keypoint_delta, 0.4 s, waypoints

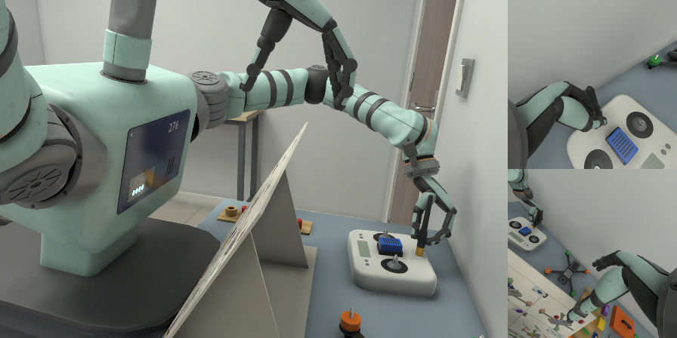R 42 45 396, -8 100 2, 96 8 -28, 81, tips 13 -10 103, 18 89 104, 3 90 105. L 326 329 620, -43 84 -32, -88 -31 36, 13, tips 16 -26 105, 19 -52 105, 3 -50 104. Base. Camera 402, 1 32 95, 100 -4 0

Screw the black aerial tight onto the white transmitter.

R500500500500501499500500499 L482499516521496457544502479t497504499i501496500m502494501 B500500500
